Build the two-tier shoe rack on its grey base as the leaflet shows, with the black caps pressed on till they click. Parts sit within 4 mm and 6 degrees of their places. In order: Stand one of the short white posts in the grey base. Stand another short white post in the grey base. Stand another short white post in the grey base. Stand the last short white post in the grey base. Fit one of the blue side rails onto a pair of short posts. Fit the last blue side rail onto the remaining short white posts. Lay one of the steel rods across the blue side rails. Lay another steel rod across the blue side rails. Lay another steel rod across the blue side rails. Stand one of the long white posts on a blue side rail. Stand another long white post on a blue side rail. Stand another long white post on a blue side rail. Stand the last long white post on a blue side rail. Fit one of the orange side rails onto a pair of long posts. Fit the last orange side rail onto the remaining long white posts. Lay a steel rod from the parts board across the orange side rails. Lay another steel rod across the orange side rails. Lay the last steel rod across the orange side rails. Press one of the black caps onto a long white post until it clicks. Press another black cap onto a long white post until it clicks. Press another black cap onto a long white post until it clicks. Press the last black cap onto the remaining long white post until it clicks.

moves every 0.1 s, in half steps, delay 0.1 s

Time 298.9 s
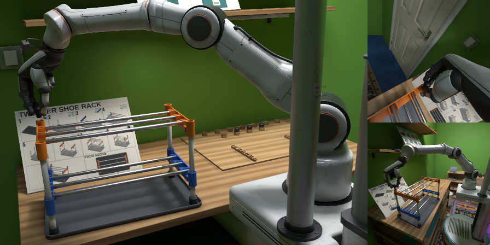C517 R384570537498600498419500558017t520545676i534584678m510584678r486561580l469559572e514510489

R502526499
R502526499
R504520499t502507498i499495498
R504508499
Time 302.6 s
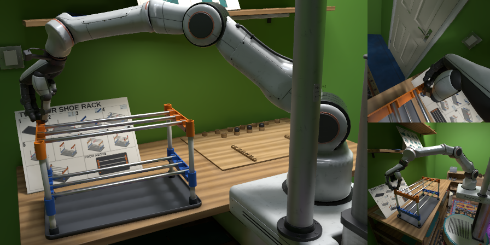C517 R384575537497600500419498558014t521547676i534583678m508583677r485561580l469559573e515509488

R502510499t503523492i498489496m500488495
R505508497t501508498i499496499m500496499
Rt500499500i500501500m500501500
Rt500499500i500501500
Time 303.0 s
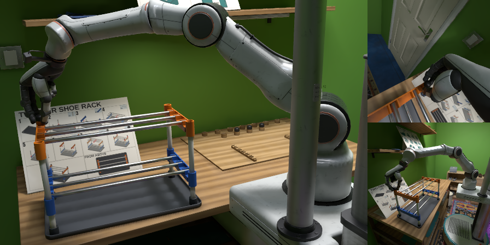C517 R384576537497600499419498558015t521547676i535583678m508584678r485561580l469559573e515509488

Rt500499500i500502500m500502500
Rt500498500i500502500m500502500
Rt500495500i499507500m500507500r500499502l500499502
Rt500494500i499508499m500508499r500498506l500500504
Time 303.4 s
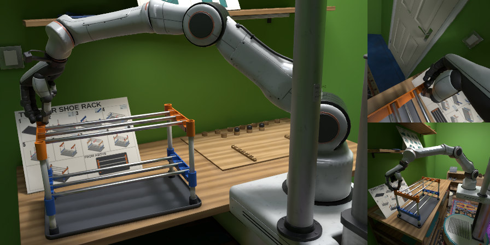C517 R384576537497600499419498558020t521544676i535586678m508586678r485561580l469559573e515509488

Rt500497500i499506500m500506500r500498505l500499505
Ri500502500r501496506l501499503
R504496501m501500500r501497505l502496505
R514480509500502500500r501498505l502498506
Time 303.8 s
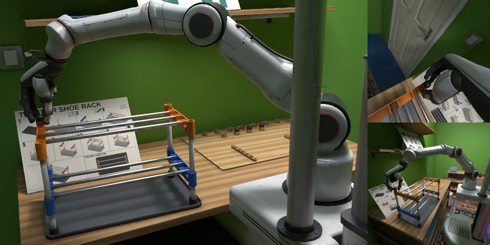C517 R384576537497600499419498558033t521540676i534594678m508594678r486558586l468558578e515509488

R530466520500504500500t500498500i500502500m500502500r500500503
R557480540500506500500m500502500r500500502l500500503
R576508559500508500500r499501502l500500502
R586526568500510500500
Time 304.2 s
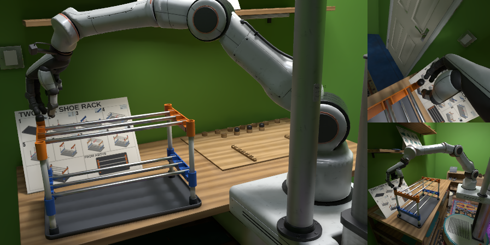C517 R390572542497600500420498561035t521538676i534595678m509595678r486556591l470556583e519505489

R584526568500512500500r500501502
R586526566501512498500
R586526566501510498500
R584526566501510498500
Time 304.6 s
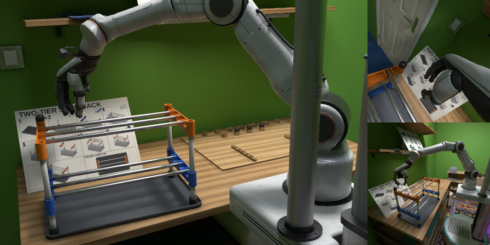C517 R406577555497600500425498566036t521538676i534595678m509595678r486557593l470556585e529497492

R584526566501512498500
R584526566501512498500
R584526566501510498500
R584526566501510498500
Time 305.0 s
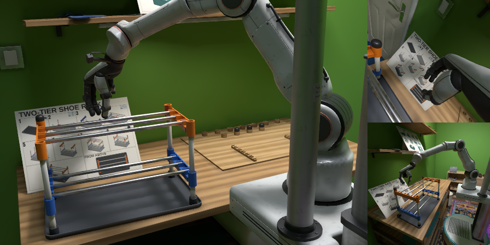C517 R426583572497600500431498573036t521538676i534595678m509595678r486557594l470556585e537493495

R584524566501510498500
R584526566501510498500
R583526565501512498500
R583526565501512498500
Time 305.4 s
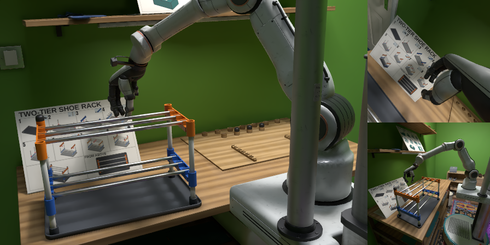C517 R444589587498600500437499578036t521538676i534595678m509595678r486557594l470556585e543492499

R584526568501510498500
R584526566500510500500
R586526566500512500500
R584526566502510499500
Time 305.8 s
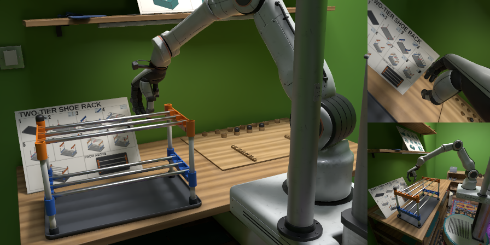C517 R461594602498600499444500583036t521538676i534595678m509595678r486557594l470556585e547492504

R582526567502510499500
R584526568501512498500
R584526568501512498500
R584526566502510499500
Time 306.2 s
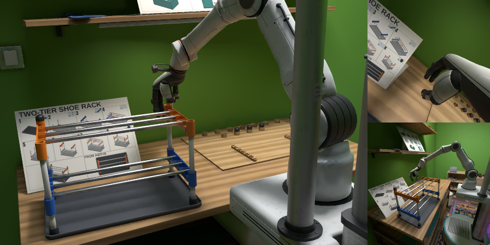C517 R479600617499600499451500587036t521538676i534595678m509595678r486557594l470556585e551495511

R584526566502510499500
R584524566502510501500
R584526566500512500500
R584526566501512498500
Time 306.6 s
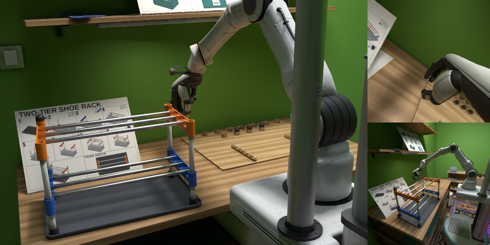C517 R497605632499600499457500590036t521538676i534595678m509595678r486557594l470556585e556499519

R583526565502510499500
R583526565502510499500
R583526565502512499500
R583526565502512499500
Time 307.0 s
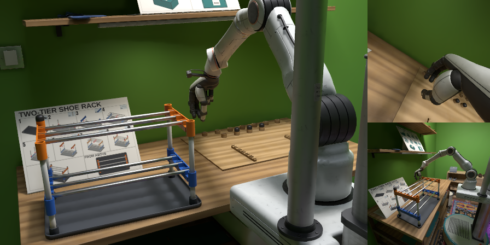C517 R512610645499600499464501593036t521538676i534595678m509595678r486557594l470556585e560505528

R584526566502510499500
R583526565502510499500
R582526567502512499500
R582526567502512499500
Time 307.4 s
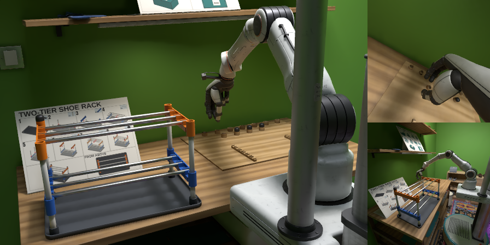C517 R532617662500600499472501596036t521538676i534595678m509595678r486557594l470556585e566515537

R583526565502510499500
R581528565502510501500
R575530561502510499500
R554538544502508499500
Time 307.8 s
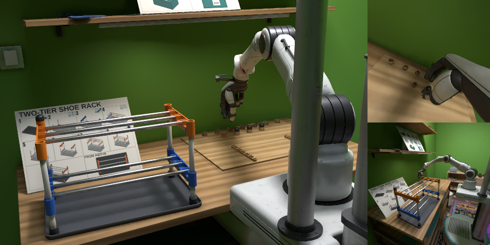C517 R550622676500600499480501598036t521538676i534595678m509595678r486557594l470556585e572530547

R528540523
R510526509
hold
R499498498502502499500
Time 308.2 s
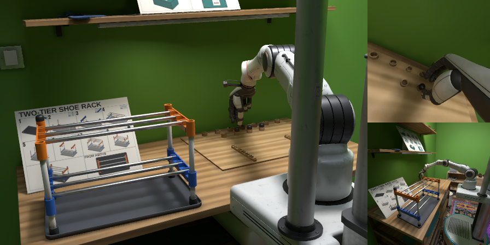C517 R558630683500600499483501599036t521538676i534595678m509595678r486557594l470556585e575543551

hold
hold
hold
hold
R496500499
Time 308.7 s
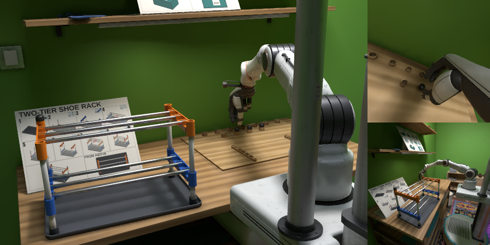C517 R558630683501600500484500599036t521538676i534595678m509595678r486557594l470556585e575542551

hold
R497500497
hold
hold
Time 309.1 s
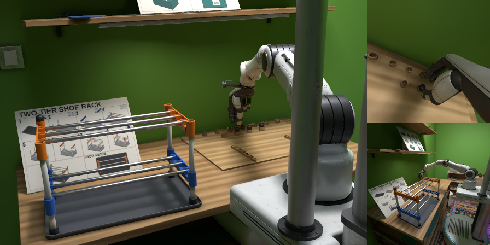C517 R557630683501600500484500599036t521538676i534595678m509595678r486557594l470556585e574542551

hold
R501522498
R503542497t501502500i500498500m500498500
R503552497t501504500i500496500m500495500
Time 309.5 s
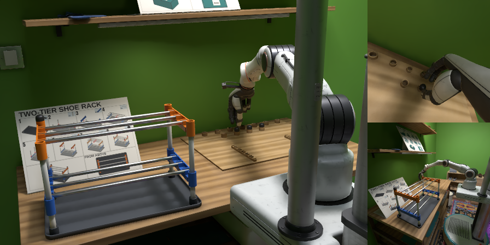C517 R557631683501600500484500599036t521538676i534595678m509595678r486557594l470556585e574543551

R501542498i500496500
R501524498t500503500i500496500m500495500
Rt500503500i500496500m500495500
Ri500496500m500495500
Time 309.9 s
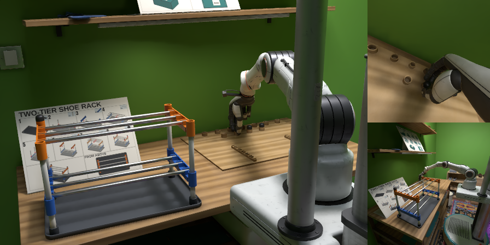C517 R558640683501600500484500599026t522542676i534590678m509589678r486557594l470556585e574547552

Rt500503500i500495500m500495500
Rt500503500i500495500m500495500
Rt500498500i500495500m500495500
Rt500501500i500499500m500499500
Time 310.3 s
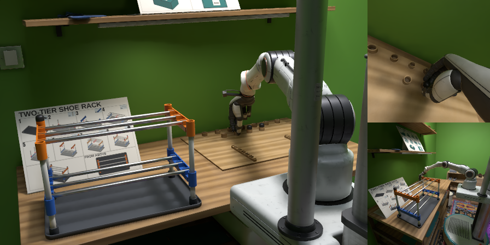C517 R558640683501600500484500599019t522544676i534585678m509584678r486557594l470556585e574547552

R499498498t500505499i499499499m500499499r500500498l500500498
R499486496t501509498i499498498m500499498r500500496l501500496
R499470496i499497499m500498498r500500496l501501496
R501462498i499496499m500496498r500500496l501501496
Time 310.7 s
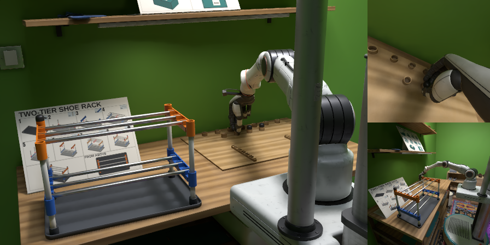C517 R558638683501600500484500599018t522545676i534585678m509584678r486557591l470556582e574546552

R501468498t500506499r500500496l501501496
R501482498m499496499r500500496
Rr500501496l500501497
Rt500507498r499501496l500501497
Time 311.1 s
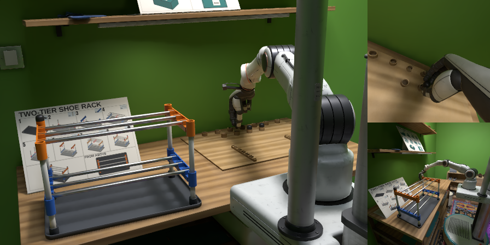C517 R558632683501600500484500599018t522545676i533585678m509583677r486557586l470557578e574543551

hold
R497498495r499501497l500501497
R481488480500496500500
R462476461500492500500
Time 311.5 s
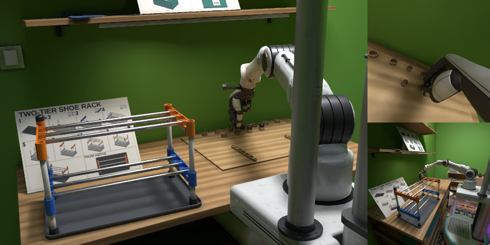C517 R557632683501600500484500599018t521545676i533585678m508583678r486558582l469558574e574542551

R444464445500490500500r500502498l500501499
R435460434499488502500
R427456430499488502500
R430456428498488501500r500502499
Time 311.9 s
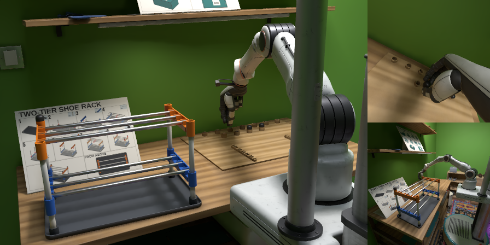C517 R545624671500600501476499597018t521545676i533585678m508583678r486560580l469560573e571526544

R426456427498486501500
R428456428498486501500
R430456428496488501500
R429456430496488501500
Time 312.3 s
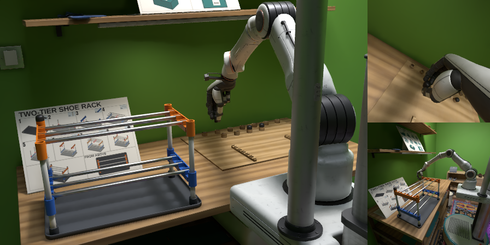C517 R529614655499600501467499594018t521545676i533585678m508583678r486561579l469560573e566510534

R428458428498486501500
R430460428498486501500
R432460427498486501500
R431458426497486503500
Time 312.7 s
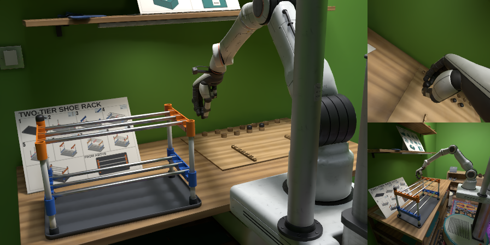C517 R514605640499600500458499591018t521545676i533585678m508583678r486561579l469560573e562500523

R431460426497488503500
R431460424498488501500
R431462424498486501500
R432462423498486501500
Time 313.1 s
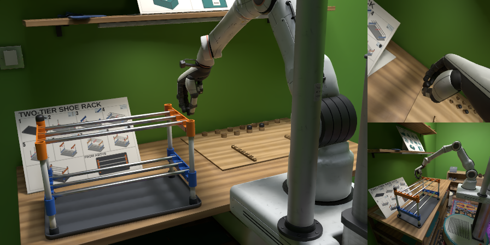C517 R501597625498600500451499587018t521545676i533585678m508583678r486561579l469560573e560492512

R432464423498488501500
R434464423498488501500
R434464421498486501500
R435466419498486501500
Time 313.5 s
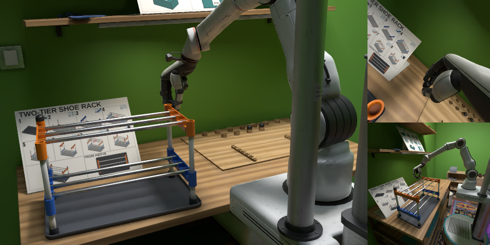C517 R485588606498600500442499581018t521545676i533585678m508583678r486561579l469560573e559487501

R435466419498488501500
R435468419498488501500
R435468419497486503500t499507498i500496499
R437470418497486503500
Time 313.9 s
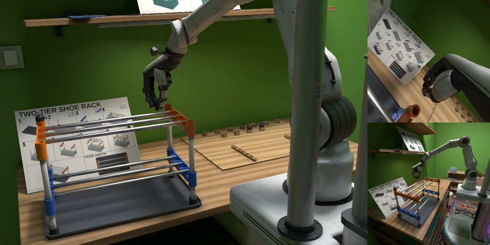C517 R470581589498600499434499575018t521545676i533585678m508583678r486561579l469560573e559483492

R440470417498488501500
R439472414498488501500
R439472412498488501500
R441474413498488501500
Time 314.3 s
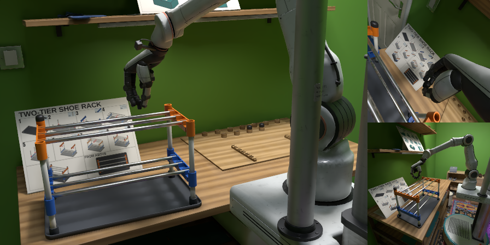C517 R457574570497600498427499569017t520545676i534584678m508583678r486561579l469560573e559481486

R443474413498486501500
R443478413498486501500
R444478411499488504500
R446480410499488504500
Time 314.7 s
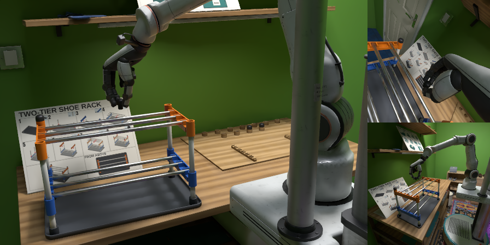C517 R444569551497600497421499561017t520545676i534584678m508583678r486561579l469560573e558481481

R446480410498488501500
R444482410498488501500
R445482408498488501500
R447482408499488502500
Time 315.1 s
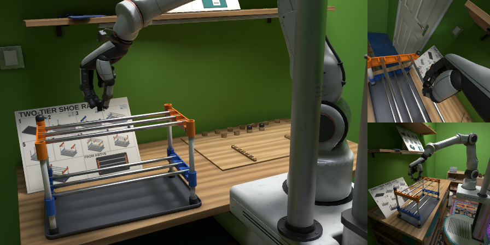C517 R431565531497600497416499554017t520545676i534584678m508583678r486561579l469560573e556480477

R447482408499488502500
R448482411497488503500t501507499
R446482410497486503500
R446484410498486501500
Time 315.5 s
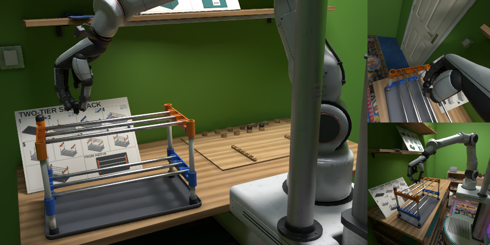C517 R419561511496600496411498547018t521545676i534584678m508583678r486561579l469560573e553481474

R446486410499488502500
R449496413499490502500
R456518424498490501500
R464542439497492503500
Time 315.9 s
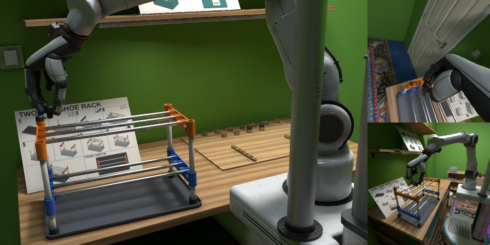C517 R408559492497600496408498539018t521545677i534584678m508583678r486561579l469560573e546484471

R480554464499494504500
R492552485
R501534498
hold
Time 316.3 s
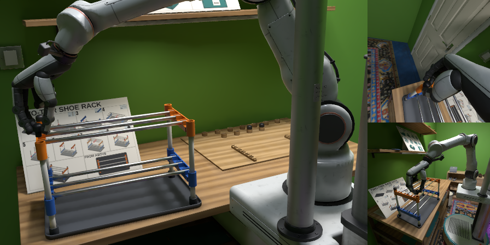C517 R403569485496600496406498535018t521545677i534584678m508583678r486561579l469560573e540486470

hold
hold
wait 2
R504502501
R506502502
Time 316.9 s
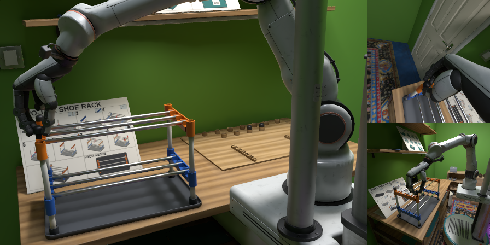C517 R403570485495600495406497535018t521545677i534584678m508583678r486561579l469560573e540486470

hold
hold
hold
R501504498501500496500t502507498i499496499m501497499
R499508498500500492500
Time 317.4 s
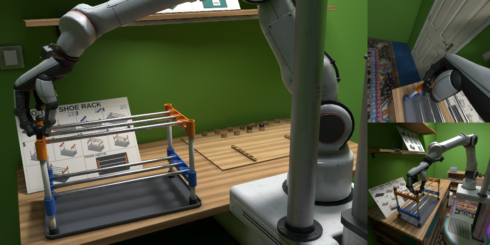C517 R404570485495600495406497535018t521545677i534584678m508583678r486561579l469560573e541486470

R499518498
R501528498
R504526499
R504520501
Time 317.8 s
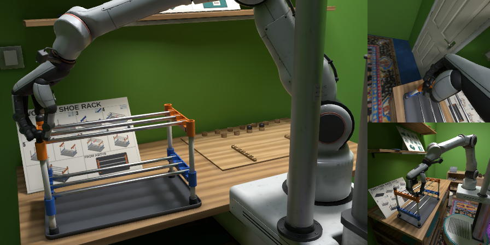C517 R403573485499600496406501535018t522545676i534585678m509583678r486561579l469560573e538487470

R502510501
hold
hold
hold
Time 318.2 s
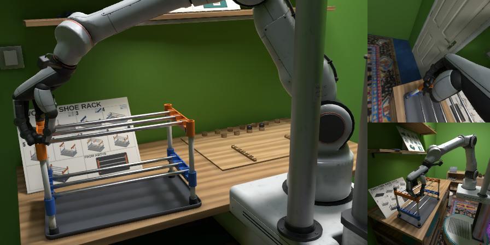C517 R403576485499600495406501535018t522545676i534585678m509583678r486561579l469560573e537487470

R504504501t501515496i498492498m499494498r499499501l501499501
R504506501t502525492i497487496m499489495r500499502
R502514499t503530489i497485494m499487494r500500501
R502524499m499487494r500501499
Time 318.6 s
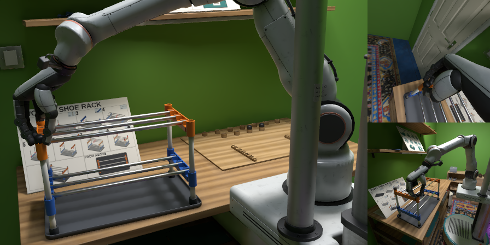C517 R403576485499600496406500535016t522546676i533584678m509583678r486560580l469559573e537487470

R502532499t503530489i498484494m499486494l500501499
R504540499
R506540500t502529490i497484495
R506534500
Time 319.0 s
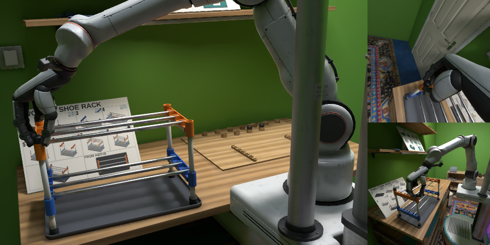C517 R403577485497600496406499535014t523548675i535584678m509582677r486561580l469560573e537488470

R506518500
R506502502
R506494502
R506488502
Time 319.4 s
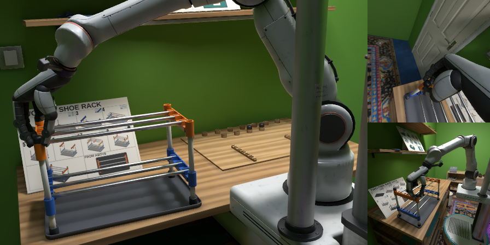C517 R403577485498600496406500535014t522548676i534585678m508582677r486561580l469560573e537488470

R504488501
hold
R502498499
hold
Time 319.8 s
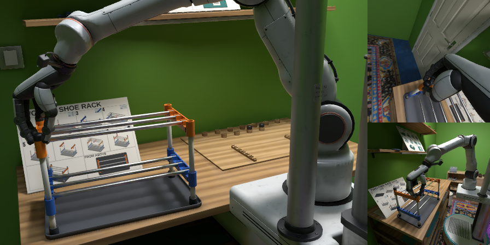C517 R403575485499600495406501535014t522548676i535585678m508582678r486561580l469560573e537487470

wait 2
R504506501
R506510502t502521493i497488496m500489495
Rt500507498i499496499m500496499
Rt500499500i500501500m500501500
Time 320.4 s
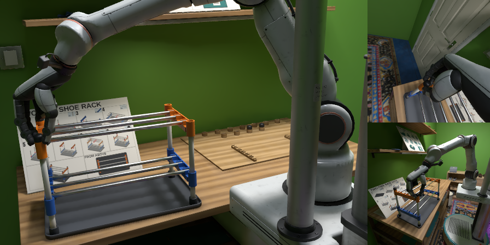C517 R404576485499600495406501535014t522548676i534585678m509582678r486561580l469560573e537487470

Rt500499500i500501500m500501500
Rt500499500i500502500m500502500
Rt500499500i500502500m500502500
Rt500495500i500506500m500508500r500499502l500499502
